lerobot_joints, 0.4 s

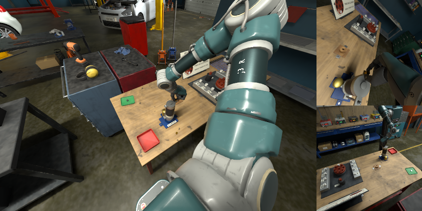R joints -40 131 4 115 82 -71 150, 406 -426 1060, -1 1 -100, -20 -98 0, 2, tips 15 34 124, 16 57 125, 6 44 72, -10 40 64, -21 40 57. Torso joints 835. Base. Head -38 50. Camera 114 -53 1552, 50 -39 -77, -62 -79 0
{"j1.pos": -40.4, "j2.pos": 131.4, "j3.pos": 4.4, "j4.pos": 114.6, "j5.pos": 82.0, "j6.pos": -71.0, "j7.pos": 150.4, "grip.pos": 2, "thumb_x.pos": 15.2, "thumb_y.pos": 33.8, "thumb_z.pos": 124.2, "index_x.pos": 16.3, "index_y.pos": 57.0, "index_z.pos": 125.3, "middle_x.pos": 6.5, "middle_y.pos": 43.8, "middle_z.pos": 71.8, "ring_x.pos": -9.8, "ring_y.pos": 40.1, "ring_z.pos": 63.8, "little_x.pos": -21.4, "little_y.pos": 39.6, "little_z.pos": 57.0, "t1.pos": 835.4, "forward.pos": 0.0, "left.pos": 0.0, "turn_left.pos": 0.0, "pan.pos": -38.0, "tilt.pos": 50.1}

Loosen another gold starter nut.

{"j1.pos": -31.1, "j2.pos": 128.4, "j3.pos": -6.2, "j4.pos": 123.0, "j5.pos": 60.9, "j6.pos": -60.2, "j7.pos": 136.9, "grip.pos": 0, "thumb_x.pos": 16.2, "thumb_y.pos": 46.8, "thumb_z.pos": 120.2, "index_x.pos": 18.3, "index_y.pos": 44.0, "index_z.pos": 120.3, "middle_x.pos": 6.5, "middle_y.pos": 44.0, "middle_z.pos": 67.3, "ring_x.pos": -9.8, "ring_y.pos": 40.1, "ring_z.pos": 59.3, "little_x.pos": -20.3, "little_y.pos": 40.7, "little_z.pos": 54.0, "t1.pos": 835.6, "forward.pos": 0.0, "left.pos": 0.0, "turn_left.pos": 0.0, "pan.pos": -37.9, "tilt.pos": 50.0}
